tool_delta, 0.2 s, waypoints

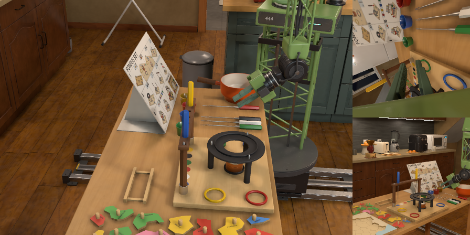R 218 746 1449, -81 59 -4, 58 81 9, 22. Base. Camera 885, 0 49 87, 100 0 0

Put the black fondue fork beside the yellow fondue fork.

R517528494489493464500 B500500500
